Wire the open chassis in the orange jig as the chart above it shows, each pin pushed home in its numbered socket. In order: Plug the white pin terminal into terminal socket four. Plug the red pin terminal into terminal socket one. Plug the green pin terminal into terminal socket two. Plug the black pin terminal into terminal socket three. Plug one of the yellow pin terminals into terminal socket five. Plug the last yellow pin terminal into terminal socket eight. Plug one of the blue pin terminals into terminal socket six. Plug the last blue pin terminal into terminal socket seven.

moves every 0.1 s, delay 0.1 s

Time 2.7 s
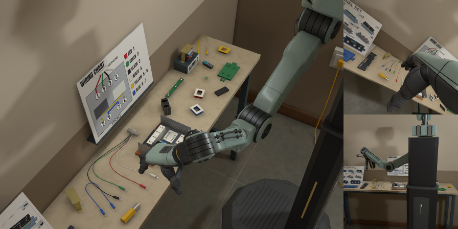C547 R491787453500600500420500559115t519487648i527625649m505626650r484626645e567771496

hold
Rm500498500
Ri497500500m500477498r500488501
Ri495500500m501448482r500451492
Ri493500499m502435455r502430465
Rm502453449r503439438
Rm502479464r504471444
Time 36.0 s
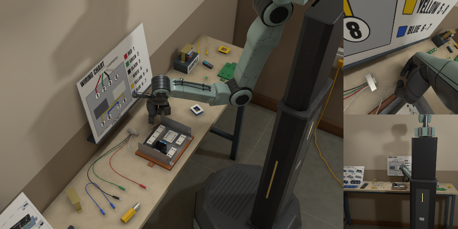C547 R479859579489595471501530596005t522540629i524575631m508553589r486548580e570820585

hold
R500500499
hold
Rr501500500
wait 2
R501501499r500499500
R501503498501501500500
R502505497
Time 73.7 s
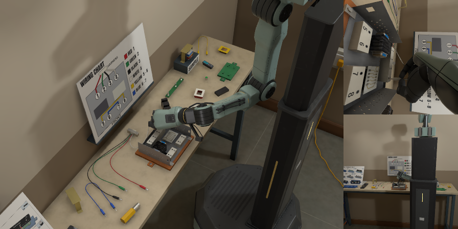C547 R488846569474564572404492473000t519545628i525563630m508554576r487552568e595821594

R500498499503503506500t505513493i502488493m500501498r499501498
R500498499503503506500t505509496i502491496
hold
R501500500501501501500r500500501
hold
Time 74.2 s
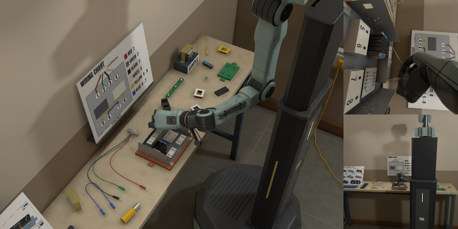C547 R488845569473559576404485477000t520545629i529563631m508555574r486552566e594821594

R500500500
Rt503511495m500500501
hold
hold
R500498500
R500497500500500501500
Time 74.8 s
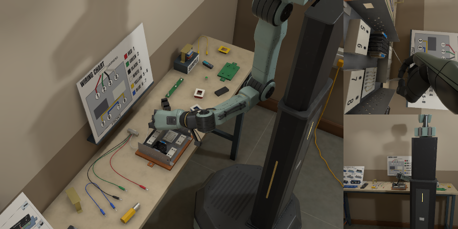C547 R488845569473559576404485477000t519545629i529563631m508555575r486553567e594821594

R500498500498503505500
R501500501497507509500
R501501501497509511500
R500501500497508511500t505513494i499488493r500499500
R500501500498505507500t505515492i499486491
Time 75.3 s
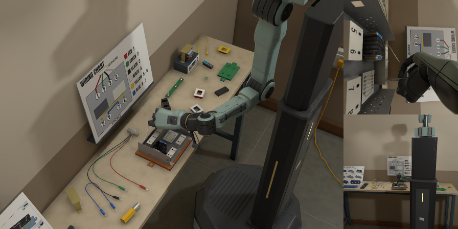C547 R488844569472558576405469489000t519545629i528563631m508555575r486552567e593821593

Rt505517491i501484490
Rt505516491
Rt505512494i502488494m500500499r500501499
Rt505511494i502490494
Rm500499500
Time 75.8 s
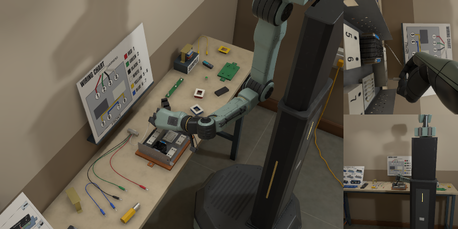C547 R488844569472558577406467491000t519545629i526563631m508555575r486552566e593821593

Rm500500501r500500501
hold
hold
R501501500
R502501500
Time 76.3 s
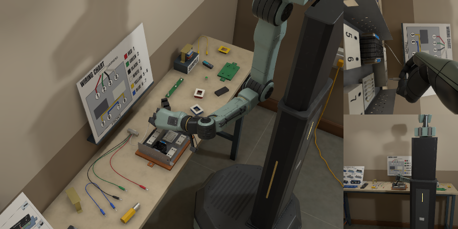C547 R488845569472558577406467491000t519544629i526563631m508554576r486552567e593821593

R502501500
R501502500
R500504500
R500504500
hold
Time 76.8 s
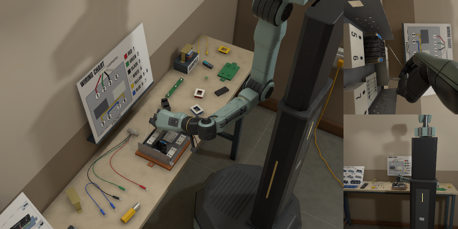C547 R488846569472558577406467491000t519545629i526563631m508554576r486552567e593821593

Rt505513494i502489493r500499500
Rt505515493i502487492
Rt505517491i503485490
Rt506519490i504483489
Rt506521488i503481487
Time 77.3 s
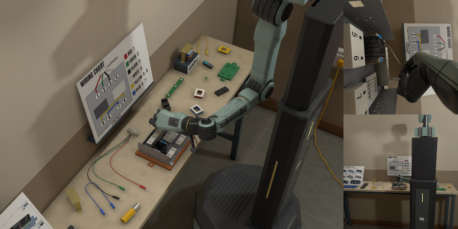C547 R488846569472558576406467491000t519545629i525562630m508554576r486552567e593821593

Rt507522487i505480486
hold
Rt507522487i504480486
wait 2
R500502501
R500503501
hold
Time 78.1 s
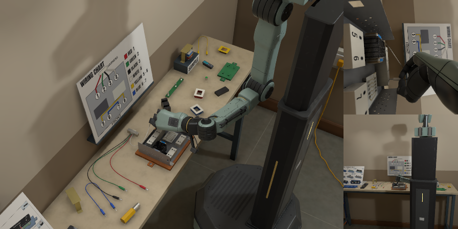C547 R488846569472558576406467491000t518545629i526562630m508554576r486552567e593821593

hold
R500502500
R500501501
hold
hold
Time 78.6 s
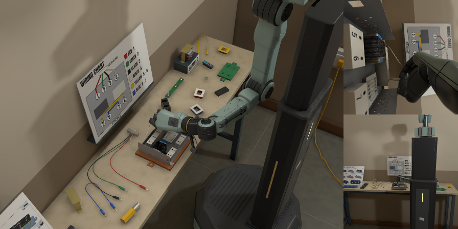C547 R488846569472558576406467491000t518545629i526562630m508554576r486552567e593821593

R502499500
R502500500
R500502500t507521488i504482487
R499503500t506517491i503485491m500500499r500501499
Rt505512494i502489494
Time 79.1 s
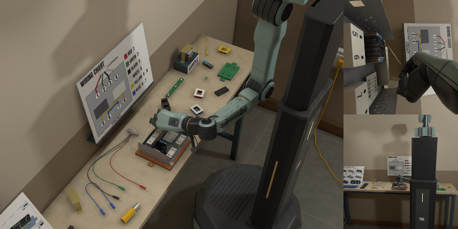C547 R489846569472558576406467491000t518545629i525562630m508554576r486552567e593821593

R500503501t506514493i503487492
R500502500t506516491i503485490
R499501499t507518490i504483489m500500501r500499501
R499501500t507520488i504482487
R500502501t507522487i504480486
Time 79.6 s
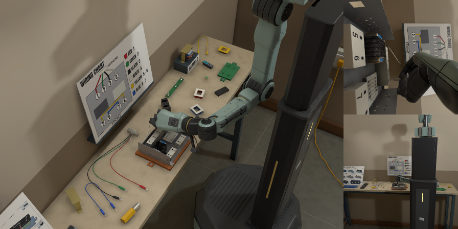C547 R488846569472558576406467491000t518545629i525562630m508554575r486552567e593821593

R500503501
hold
R500503501
R500503500
R499502500
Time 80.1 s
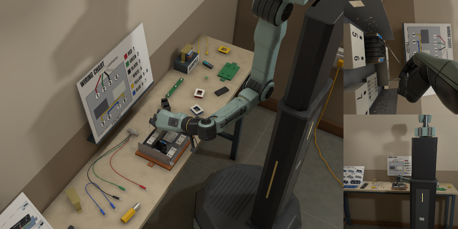C547 R488846569472558576406467491000t517546628i526562630m508554576r486552567e593821593

R499501501
R500502502
hold
R500503501
hold
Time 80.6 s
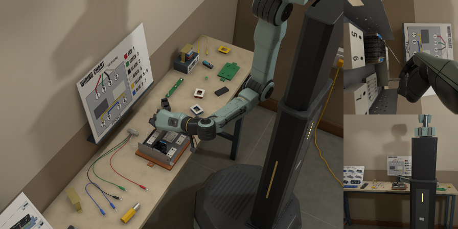C547 R488846569472558576406467491000t517546628i526562630m508554576r486552567e593821593

hold
R501501501
R501502502
hold
R500503501
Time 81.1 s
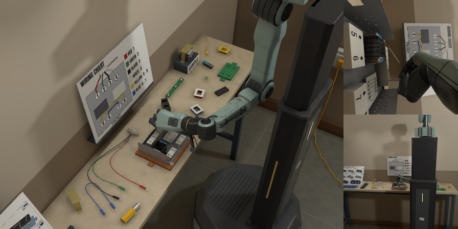C547 R488846569472558576406467491000t517546628i526562630m508554576r486552567e593821593

hold
hold
R501502502
R501502501
hold
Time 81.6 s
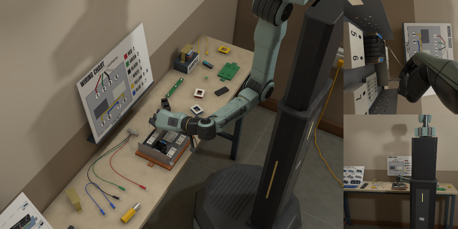C547 R488846570472558576406467491000t517546628i526562630m508554576r486552567e593821593

hold
R500503501
hold
R501502501
R503501501
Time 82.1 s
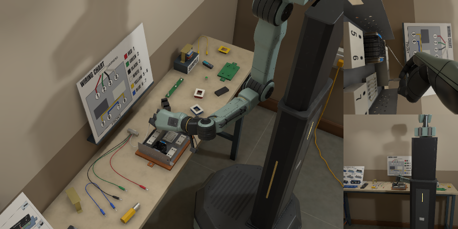C547 R488846569472558576406467491000t517546628i526562630m508554576r486552567e593821593

R501502501
hold
R500503501
hold
hold
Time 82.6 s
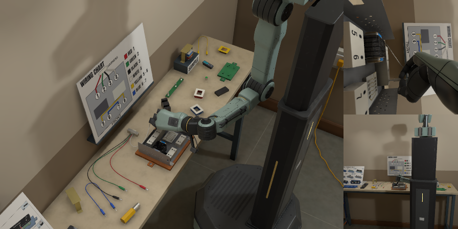C547 R488846570472558576406467491000t517547628i526562630m508554576r486552567e593821593

R502503500
R502502500
R500502501
hold
hold
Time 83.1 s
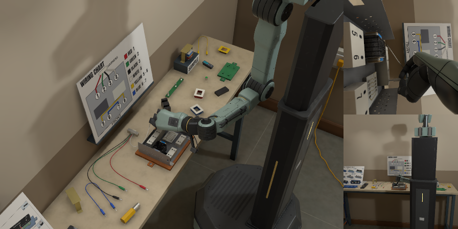C547 R488846569472558576406467491000t517547628i526562630m508554576r486552567e593821593

R501503500
hold
R501502500
R502502499
R502501499
